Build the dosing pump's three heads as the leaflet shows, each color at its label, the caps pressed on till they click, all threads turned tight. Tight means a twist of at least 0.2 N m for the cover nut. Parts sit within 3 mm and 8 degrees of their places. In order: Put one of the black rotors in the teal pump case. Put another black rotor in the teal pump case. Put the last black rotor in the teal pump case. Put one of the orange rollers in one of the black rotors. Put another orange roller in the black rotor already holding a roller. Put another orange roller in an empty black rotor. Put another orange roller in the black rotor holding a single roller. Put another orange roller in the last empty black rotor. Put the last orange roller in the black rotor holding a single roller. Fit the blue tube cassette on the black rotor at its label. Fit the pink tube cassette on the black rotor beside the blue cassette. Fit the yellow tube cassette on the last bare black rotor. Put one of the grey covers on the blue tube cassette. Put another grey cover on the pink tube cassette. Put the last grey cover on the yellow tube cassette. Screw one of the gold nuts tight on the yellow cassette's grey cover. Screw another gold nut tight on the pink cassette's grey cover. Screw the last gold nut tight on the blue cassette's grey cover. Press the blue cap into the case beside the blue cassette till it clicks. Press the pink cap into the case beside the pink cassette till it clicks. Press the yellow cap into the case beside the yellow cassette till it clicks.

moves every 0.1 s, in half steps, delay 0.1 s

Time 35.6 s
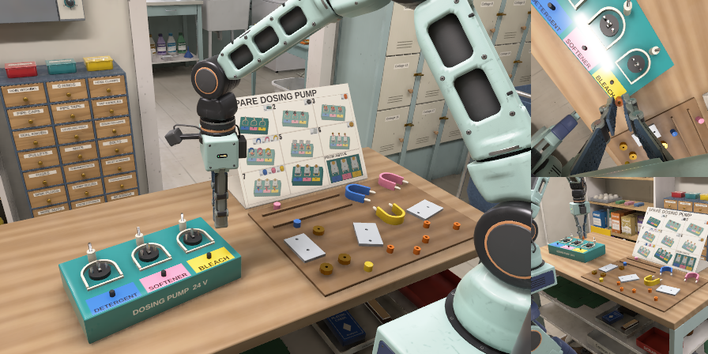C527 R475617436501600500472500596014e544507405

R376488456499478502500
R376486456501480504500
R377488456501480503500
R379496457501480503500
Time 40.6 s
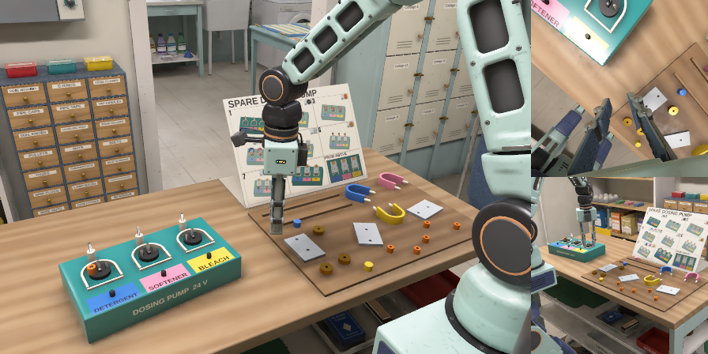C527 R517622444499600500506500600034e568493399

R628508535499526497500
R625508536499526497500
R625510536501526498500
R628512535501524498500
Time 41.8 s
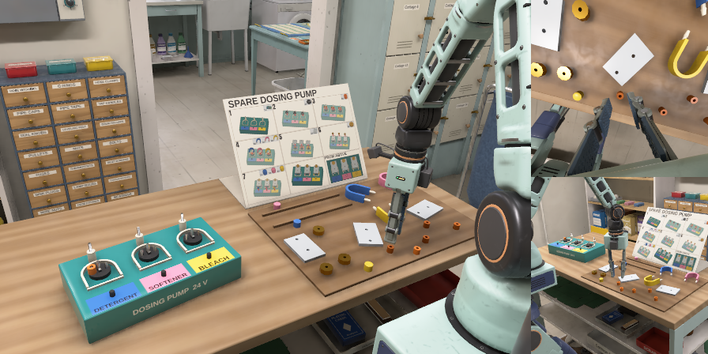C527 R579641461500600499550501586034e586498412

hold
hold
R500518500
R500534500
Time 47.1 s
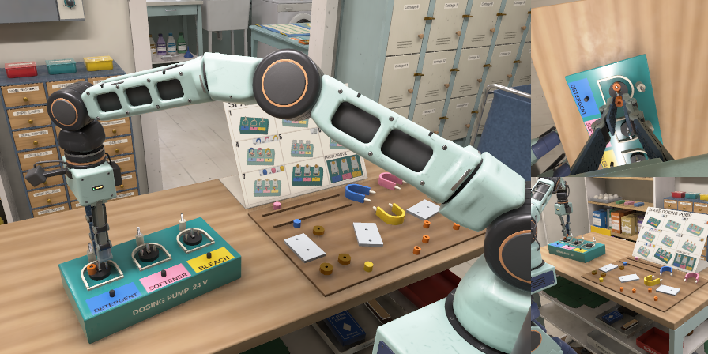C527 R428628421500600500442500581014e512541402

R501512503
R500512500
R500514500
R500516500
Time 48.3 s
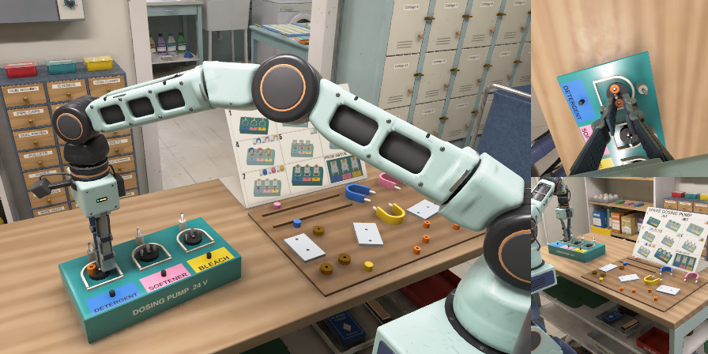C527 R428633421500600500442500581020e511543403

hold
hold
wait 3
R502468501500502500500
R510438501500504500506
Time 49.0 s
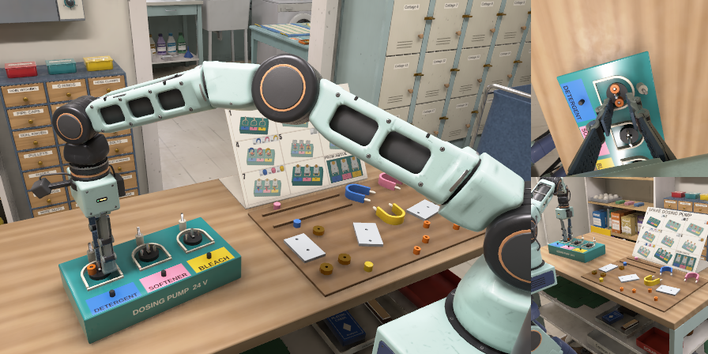C527 R428633421500600500442500581027e512542402

R546424509500510500500
R584432520500516500500
R613456528500520500500
R630486529498522499500
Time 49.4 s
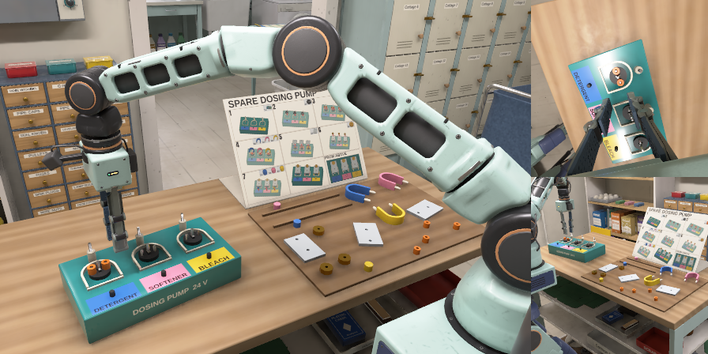C527 R440618425499600501449499586033e526521405

R636504529499524497500
R637508532499526497500
R632510528499528497500
R633512530499530497500
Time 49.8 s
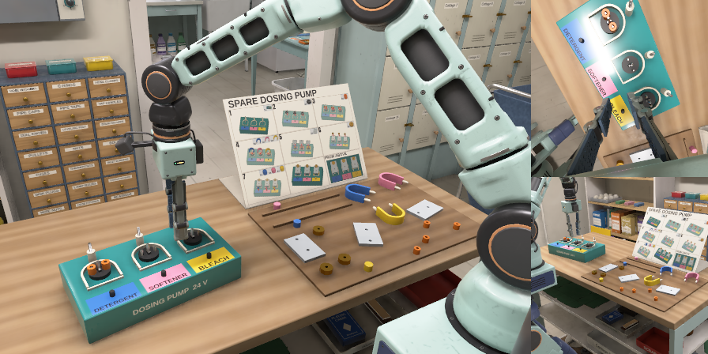C527 R469618431499600500466499594033e545505404

R633512530499528497500
R635512531499530497500
R635510531499530497500
R633510530501530498500
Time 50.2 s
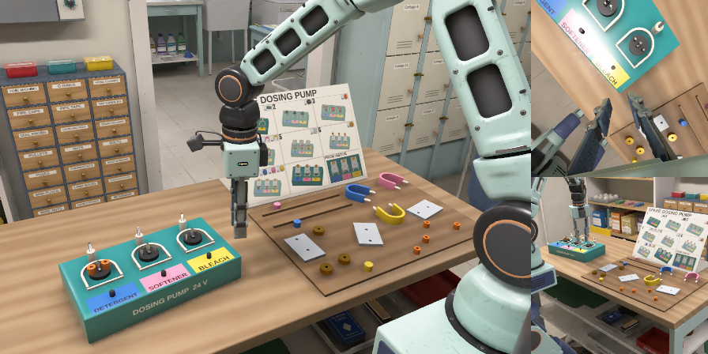C527 R499621438499600500488500599033e561496401

R633510530501530498500
R635512531499532497500
R633510532499532497500
R631510532501530498500
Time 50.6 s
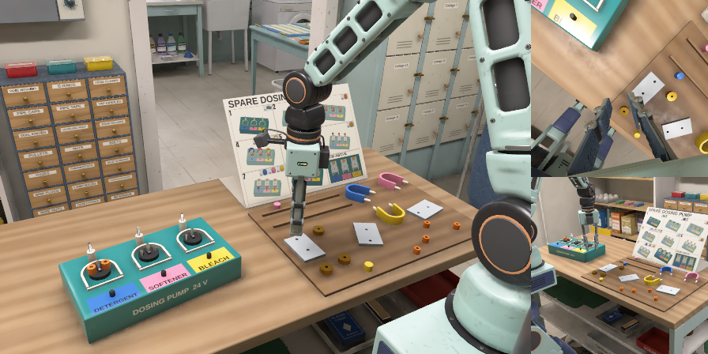C527 R528623445500600500512500599033e572492397

R631510530501530498500
R633512530501528498500
R631512530499528497500
R635512531501528498500
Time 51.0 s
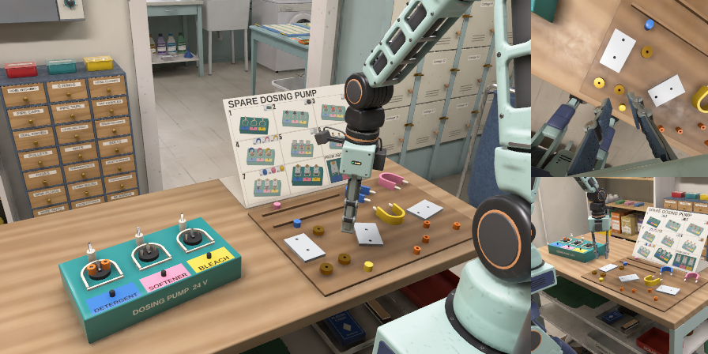C527 R557626451500600500533500594033e581491397

R633516530500526500500
R626522528501522498500
R607540526501522498500
R583554522501520498500
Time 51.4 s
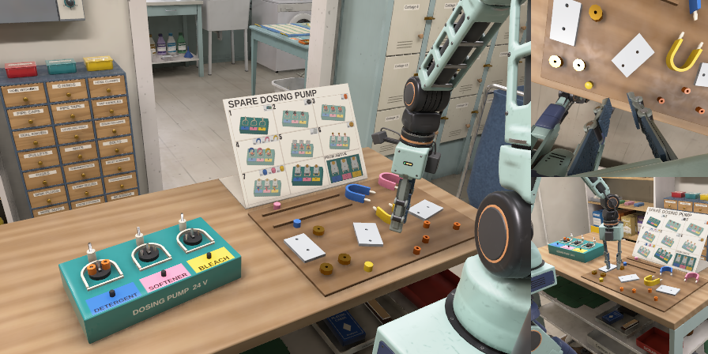C527 R585630458499600500550500586033e589493403

R551556513501514498500
R521546505501510498500
R504524501
hold
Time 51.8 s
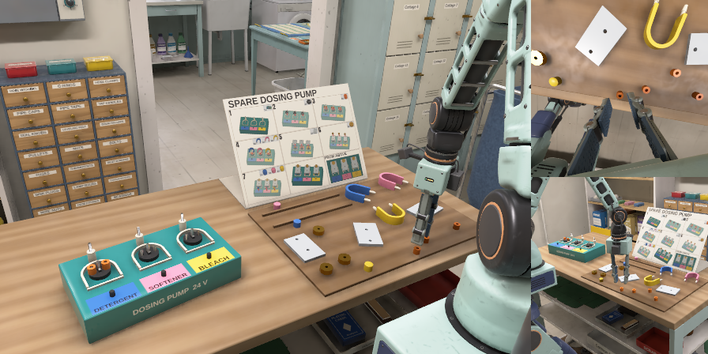C527 R595641460499600500559501581033e592498411

hold
R500500500
hold
R500510500
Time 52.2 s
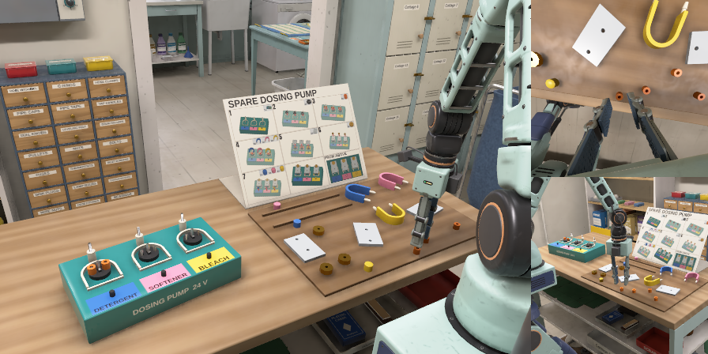C527 R595641460500600500559500581033e592498411

R498526499
R500536500
R500532500
R500520500
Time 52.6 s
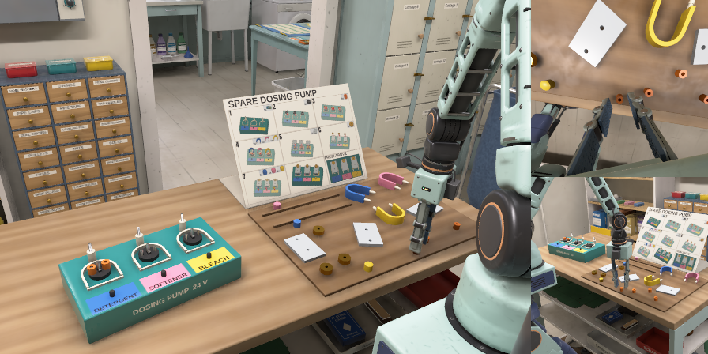C527 R595647460500600500559500581033e592501416

hold
hold
hold
R500500500500500500467
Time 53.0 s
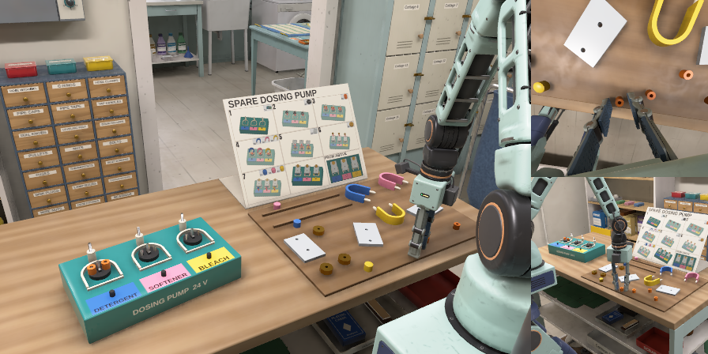C527 R594648460500600500559500581033e592502417

hold
hold
hold
hold
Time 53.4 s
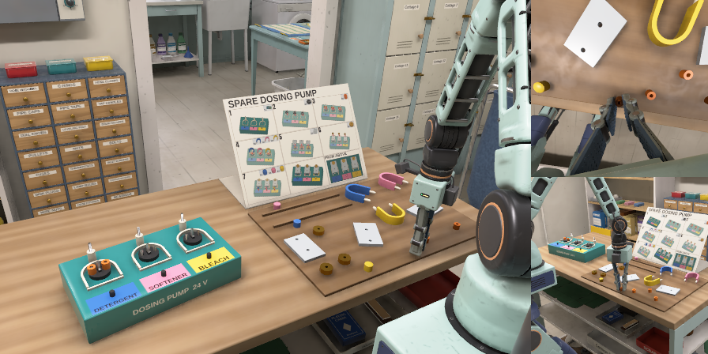C527 R594648460500600500559500581014e592502417

hold
hold
hold
R498470499
R490438499500496500500
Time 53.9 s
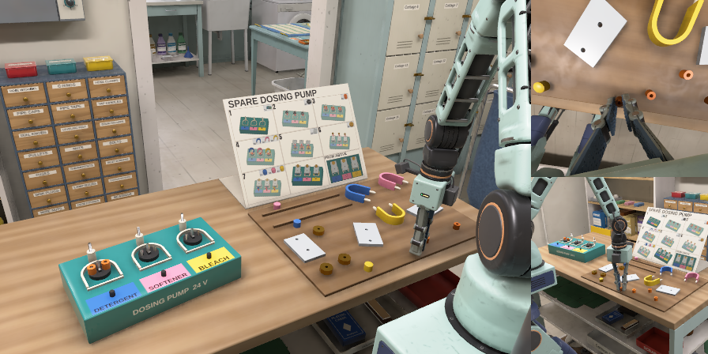C527 R594648460500600500559500581014e592500415

R454422491500490500500
R417428484498482499500
R387448479498478499500
R373468476498476499500
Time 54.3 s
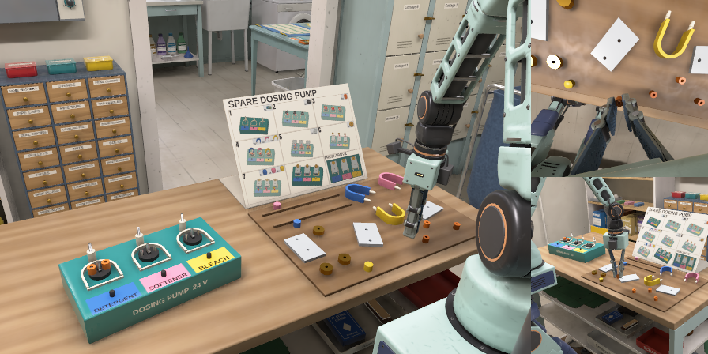C527 R582632458501600501551499586014e585493402

R367480476500472500500
R365484474499470502500
R367484474499470502500
R367482476499470502500
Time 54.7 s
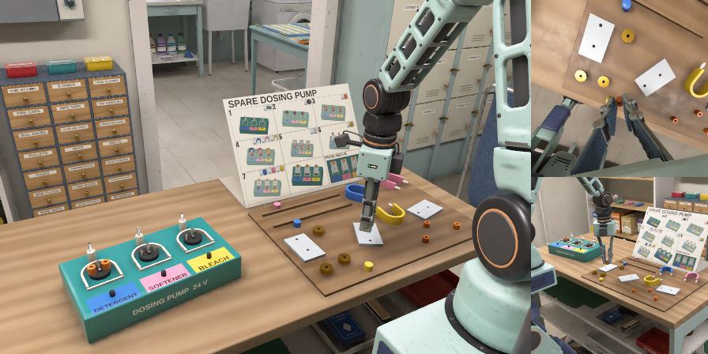C527 R553627452501600500532499595014e576492399

R367484476499468502500
R367486474499466502500
R367486474499466502500
R367484476499466502500
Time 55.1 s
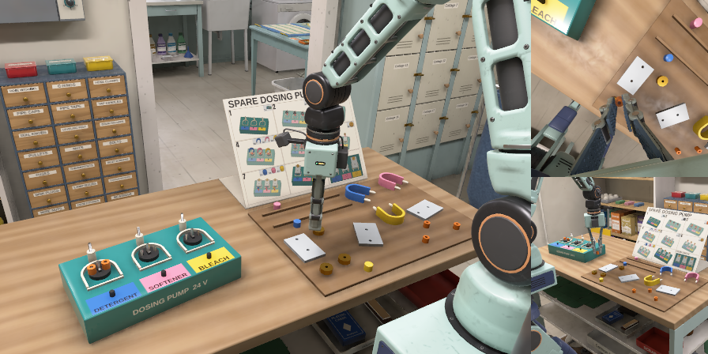C527 R524624447501600500508499600014e567494400

R365484475499466502500
R367484476499466502500
R367484476499466502500
R367484476499468502500
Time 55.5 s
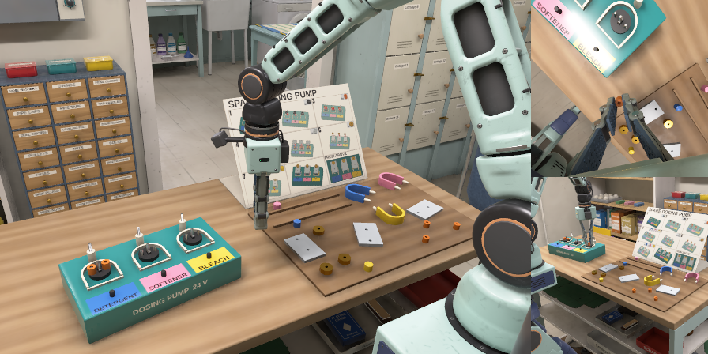C527 R495620441501600500482500598014e554501404

R367484476501470503500
R367484474501470503500
R367488474499470502500
R369498477499472502500
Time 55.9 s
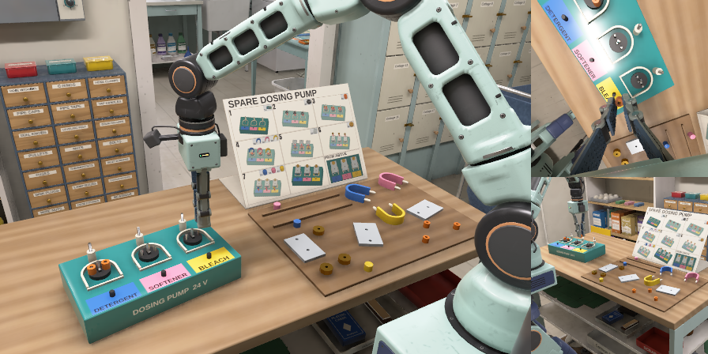C527 R466617435501600500460501592014e538512407

R384520480501476503500
R408538484501478503500
R444546492501484503500
R475544498501490504500
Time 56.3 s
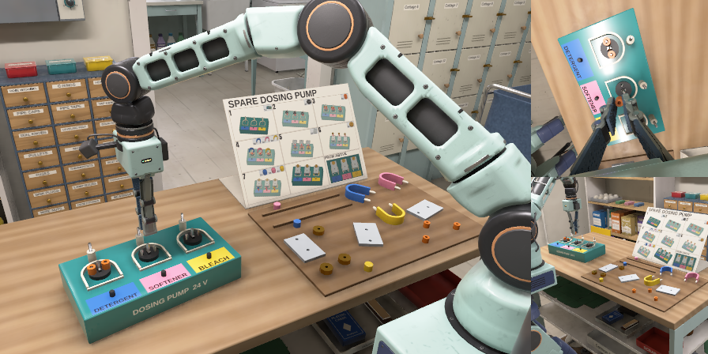C527 R443622431502600500444501583014e523528408

R496526501
hold
hold
hold
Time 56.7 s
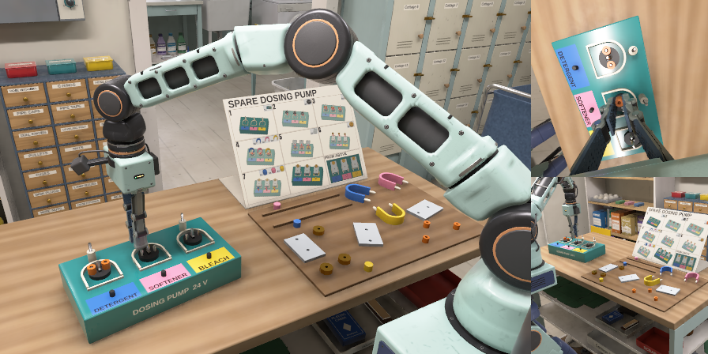C527 R442626431500600500442500581014e523529408

R503506503
R506512506
R506516506
R502514501
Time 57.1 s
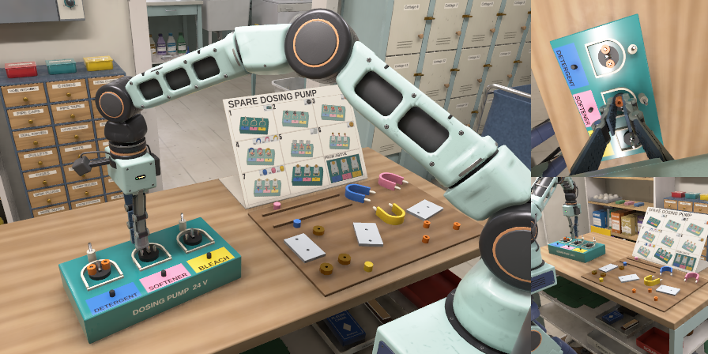C527 R442628432500600500442500581014e523530409

R500512500
R500512500
R500514500
R500514500
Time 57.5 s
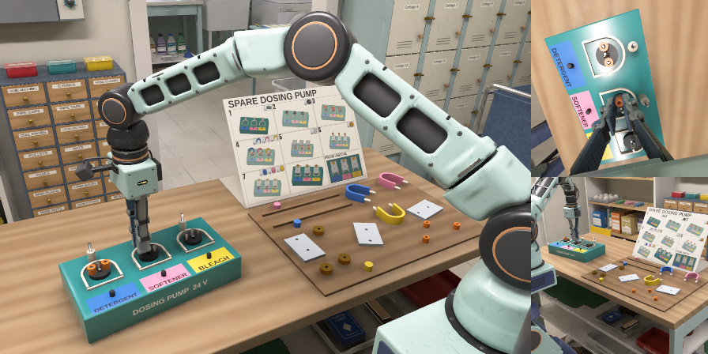C527 R443631432500600500442500581014e522531409

R500510500
R500506500
R500504500
hold
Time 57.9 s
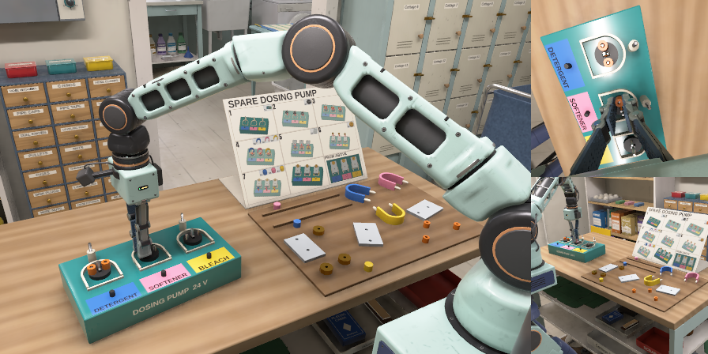C527 R443633432500600500442500581014e522531409

hold
R500500500500500500514
hold
hold
hold
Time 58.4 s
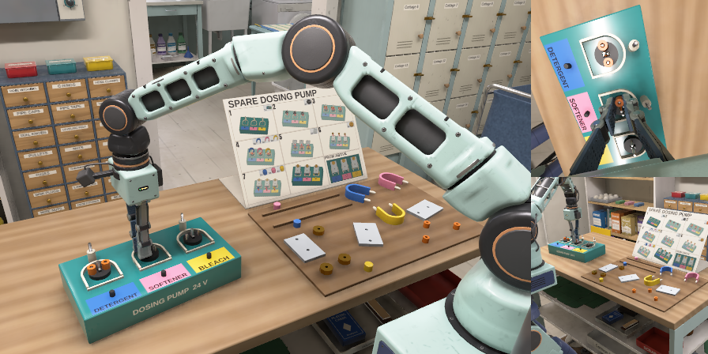C527 R443633432500600500442500581026e522531409

hold
hold
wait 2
R502472501
R509442503500504500506
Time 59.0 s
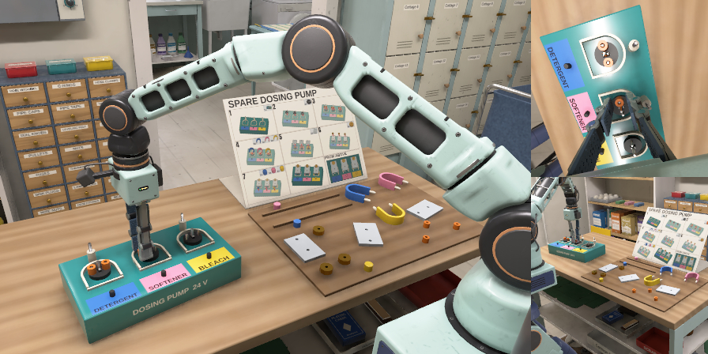C527 R443631432500600500442500581028e522530409

R541424510500510500500
R578432518501516498500
R609456528500520500500
R624486532498522499500
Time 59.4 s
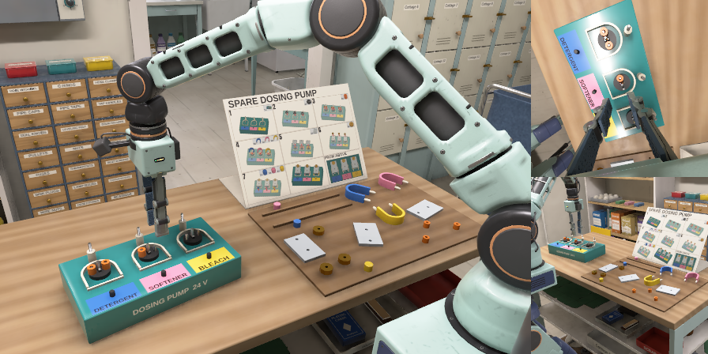C527 R457617436499600501451499587034e535515408

R631506532499524497500
R629510531499526497500
R630512529499528497500
R629512531499528497500
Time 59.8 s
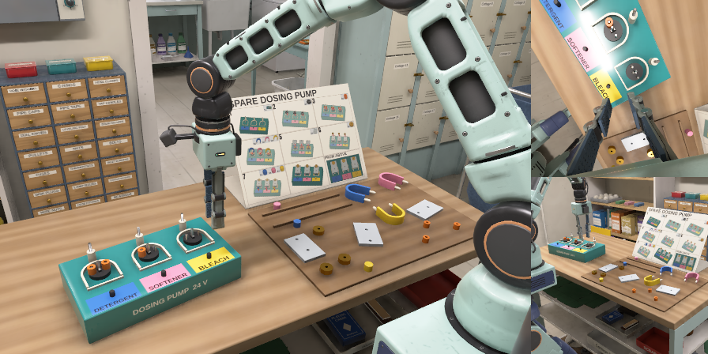C527 R486619443499600500469500595034e552503407

R627512530501528498500
R628512533501530498500
R627512530499530497500
R629512531498532499500
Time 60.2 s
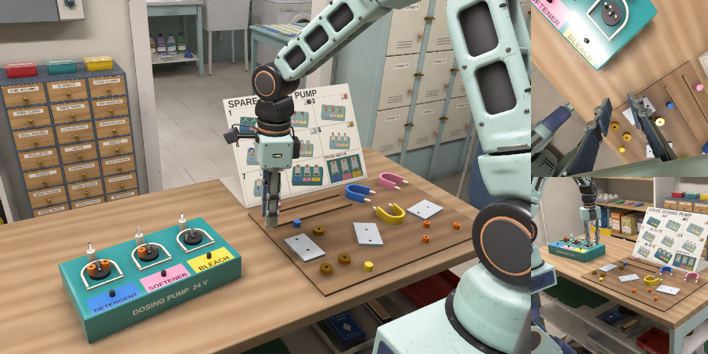C527 R514622449500600500490500600034e565496404

R628512533500532500500
R626512532501530498500
R629512531499530497500
R627512530499530497500
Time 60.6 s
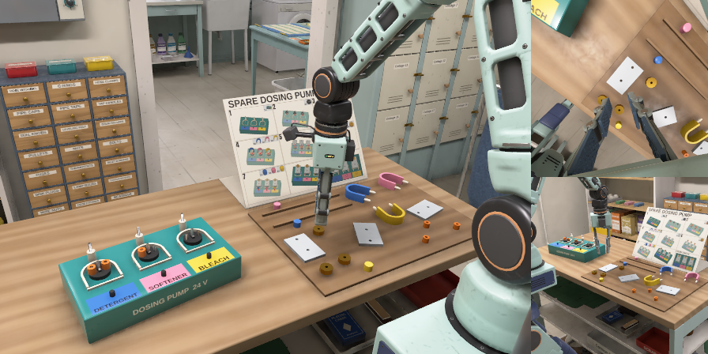C527 R542624457499600500514500599034e575493402

R627512530501530498500
R628512533501530498500
R629512531501528498500
R626514532501526498500
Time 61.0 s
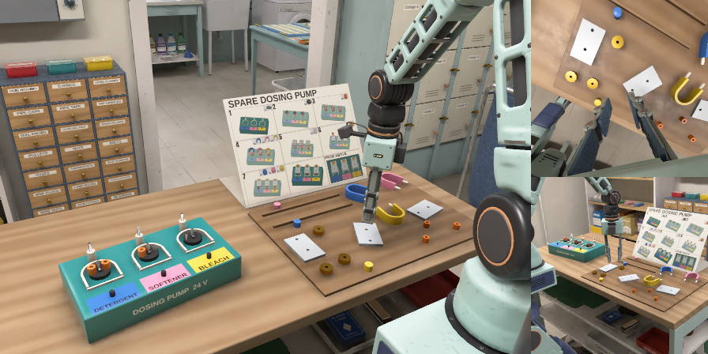C527 R570627464500600500536500593034e584494404

R626516532500526500500
R623522531500524500500
R607536526501522498500
R582546519501520498500
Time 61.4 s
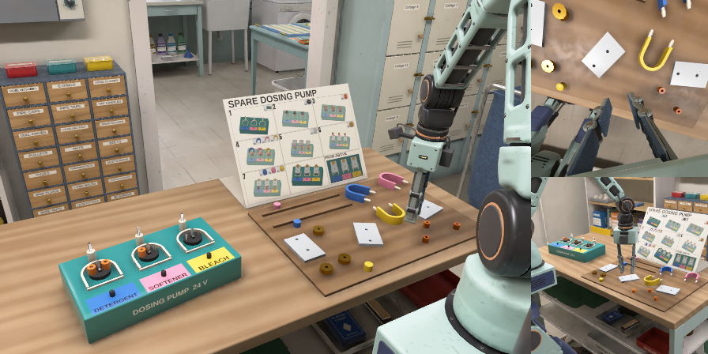C527 R596633470499600500552501585034e593498411

R551546513501514498500
R523540506501508498500
R506524502
R500508500501502498500
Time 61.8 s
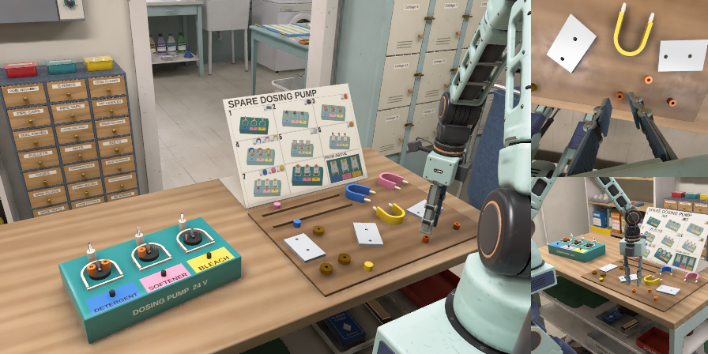C527 R603641472500600500558501581034e596502417

hold
hold
R500518500
R500534500
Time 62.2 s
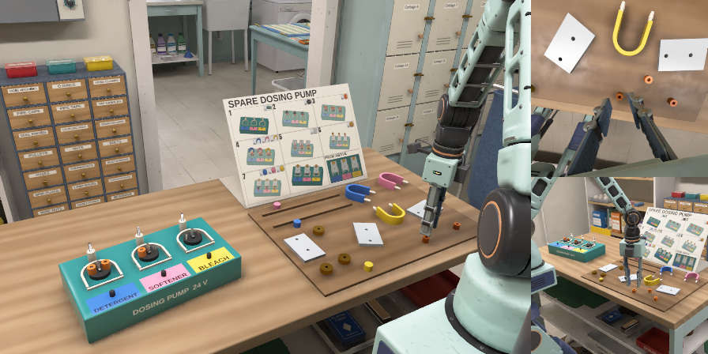C527 R603642472500600500559500581034e596503418

R500538500
R500526500
R500514500
hold
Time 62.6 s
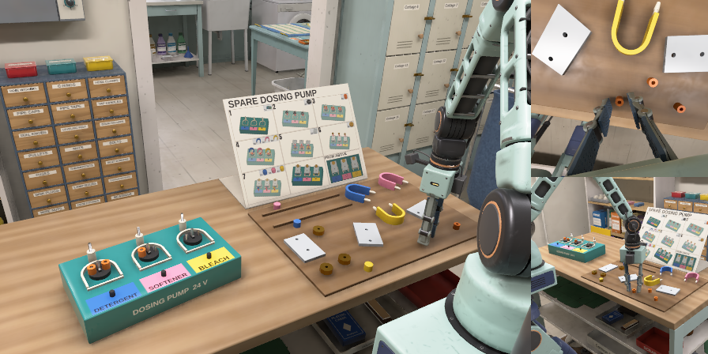C527 R603648472500600500559500581034e597506422

R500500500
R500498500502500501466
hold
R500500500500500500500
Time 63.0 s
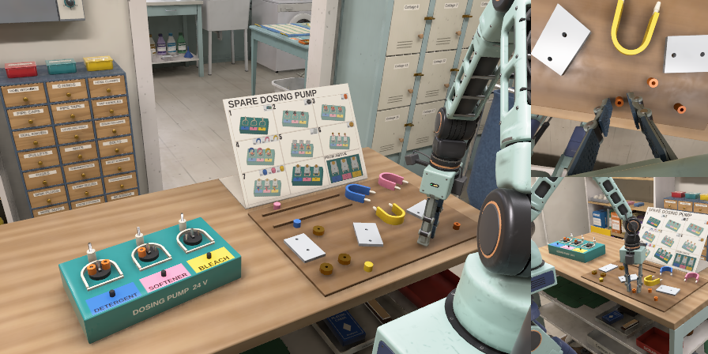C527 R603648472500600501559500581024e597506422

hold
hold
hold
hold
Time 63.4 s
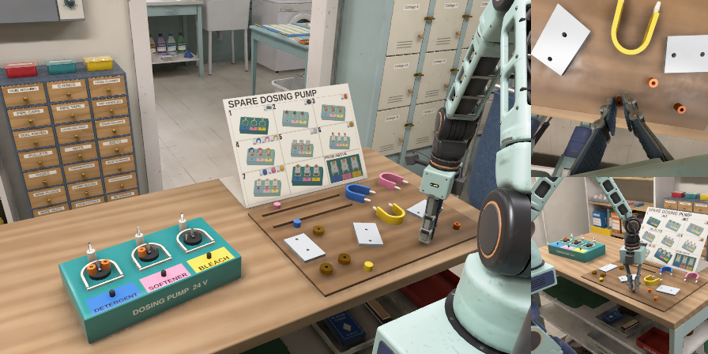C527 R603648472500600500559500581014e597506422

hold
R498470499
R487438496500496500500
R449426487500490500500
R410432480498482499500
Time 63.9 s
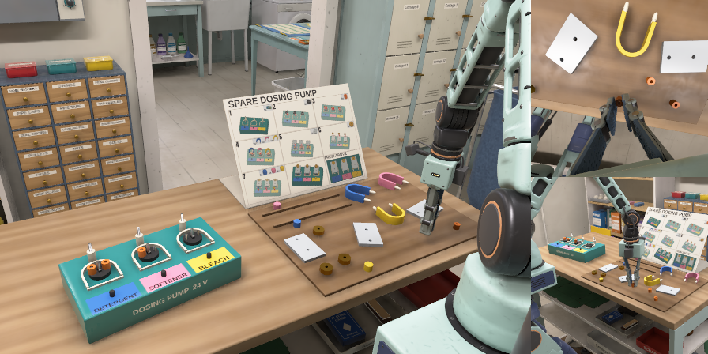C527 R599638470500600501556499583014e594500414

R382452473498478499500
R369470468498476499500
R365482467500472500500
R365484469499470502500
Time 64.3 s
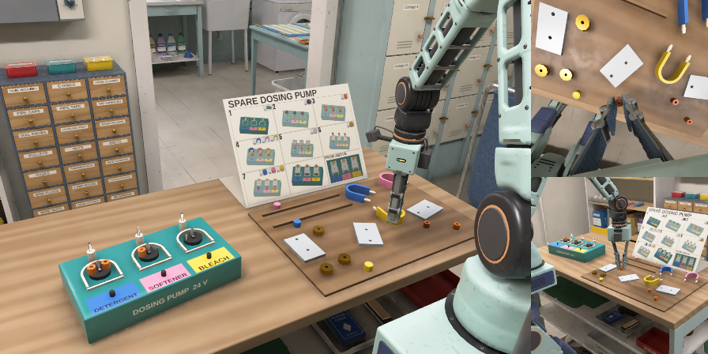C527 R571630464501600501540499592014e583494406

R367484470499470502500
R367482470499470502500
R365482469499468502500
R367484470499468502500
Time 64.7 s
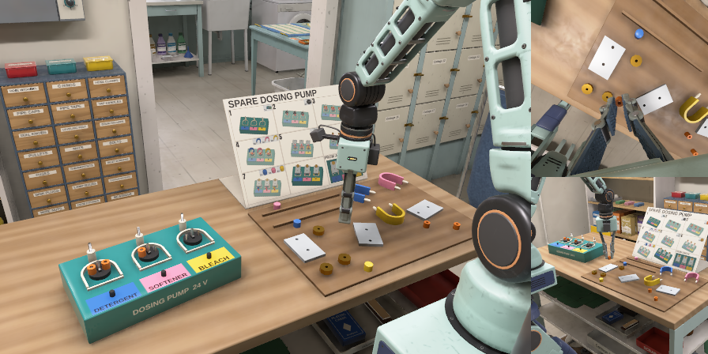C527 R542626457501600501517499598014e574494403

R367486470499466502500
R367486470499466502500
R365484469499466502500
R365484469499466502500
